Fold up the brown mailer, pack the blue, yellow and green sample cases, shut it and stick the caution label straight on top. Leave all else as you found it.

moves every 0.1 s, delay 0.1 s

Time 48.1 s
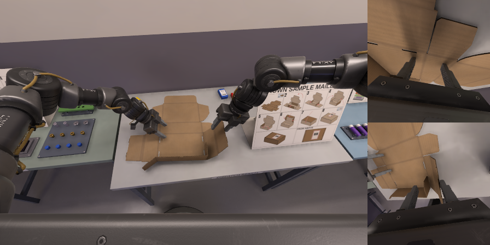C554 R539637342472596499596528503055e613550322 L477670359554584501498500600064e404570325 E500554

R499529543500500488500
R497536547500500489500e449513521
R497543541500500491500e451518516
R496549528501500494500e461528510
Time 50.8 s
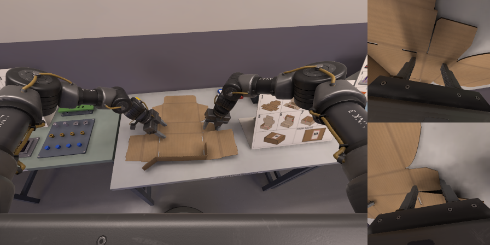C554 R536669363479598499598521503056e588567330 L476670359553585501498500600064e403570325 E500554

R492487500500500508500
R490486500500500506500
R487485500499500505500
R484484500499499505500
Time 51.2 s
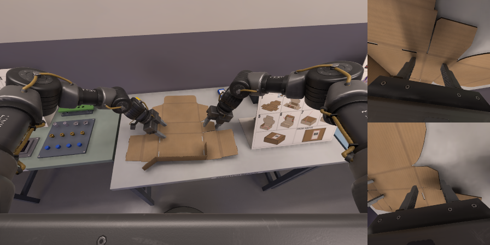C554 R535663363471596500596529502057e595566328 L476670359553585501498500600064e403570325 E500554

R480485500499499505500
R477488500500500506500
R473491500500500508500
R471494500500500510500
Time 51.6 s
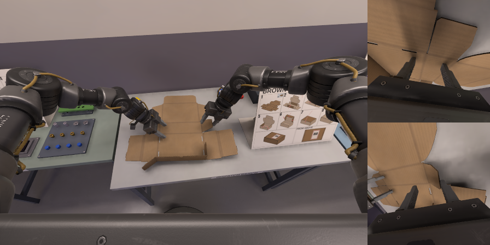C554 R530657363467595500594533502057e595563329 L476670359553585502497500600064e403570326 E500554

R469498500499499511500
R468503500499499512500
R468509500499500512500
R470513500499500511500
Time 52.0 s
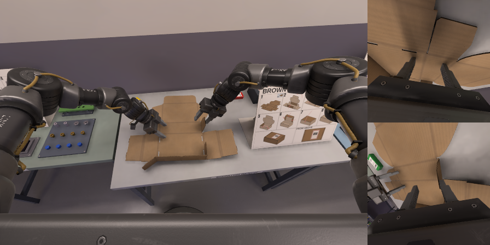C554 R520651363457590499590543503053e595563330 L477670359553585502497500600064e404570326 E500554

R473517500500500509500
R474514501500500509500
R477510502501500507500
R482514501500500505500 L500509499
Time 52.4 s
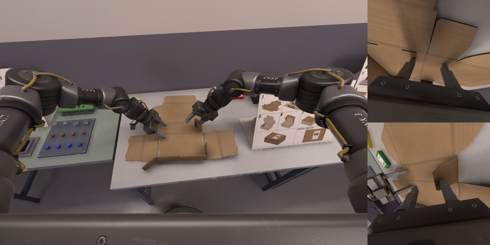C554 R510656362447585498585553502055e592570328 L477670358553584501497500600064e403569325 E500554

R486519500e488512500
R489521501
R493518501 L500509499
R496514501
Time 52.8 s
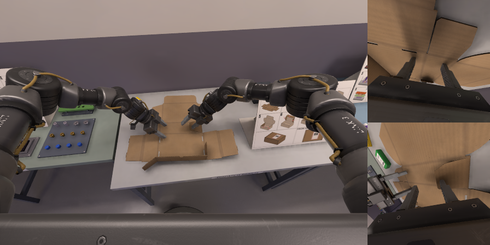C554 R505662362445583498583556502055e587575329 L477670359553585501497500600064e404570325 E500554

R498508501
R500502501
R507488502
R516475502500500499500 L500506499
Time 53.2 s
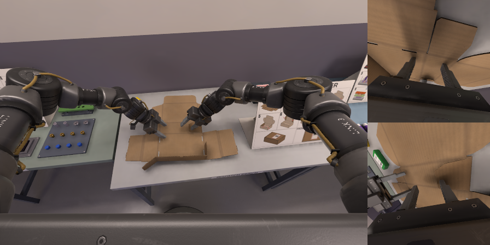C554 R505664362445583498583555503054e586577329 L477670359553585502497500600064e404570326 E500554

R529472503500500495500 L500488500
R538482501500500491500 L499468499
R540492501500500488500 L498452494500500503500
R536496499500500488500 L493453483500500507500e487456499
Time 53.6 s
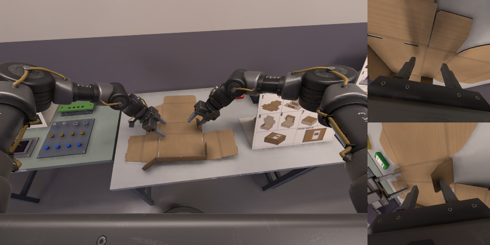C554 R516655362451587499587549502055e593568327 L476662357553585501497500600065e402566324 E500554

R522485497500500489500 L489466468500500512500e494459501
R508474494500500490500e499483502 L485481457499500517500e501465502
R497479490500500487500e481473509 L483491450499500519500e510472505
R493494485500500484500 L482494450499500520500e515477506
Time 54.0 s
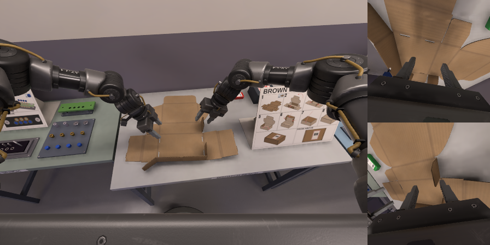C554 R523649361464593499593536502055e595561328 L472651345537593501497500600065e398551325 E500554

R491505483500499481500 L481494449499500520500e516487506
R490510482500500481500 L481494448499501520500
R491518484501500482500 L483494448499501518500
R492525486501500484500 L487494447499500516500
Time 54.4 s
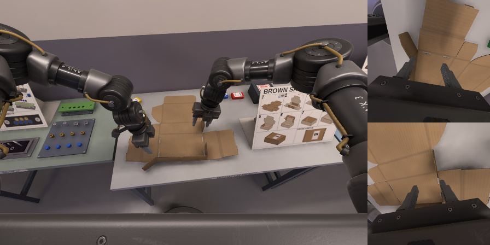C554 R520651354487599499599513502055e582555332 L465648325513599501497500600065e405545327 E500554

R493538490500500489500 L494498445499500511500
R493544495500500495500 L500502445499500506500e540504509
R495541499 L503509446
R497532500 L504517452
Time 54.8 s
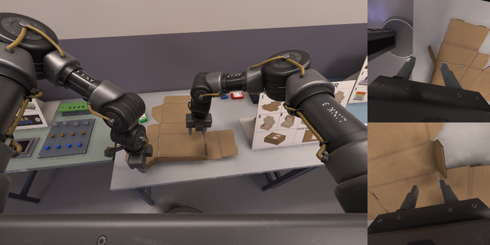C554 R517665351500600499600500503055e566562333 L463648305501600500497500600065e418544331 E500554

R498522500 L503532468
R498514500 L501542489e498555496
R498510500 L492533509e475540493
L485516524500500500500e463515493
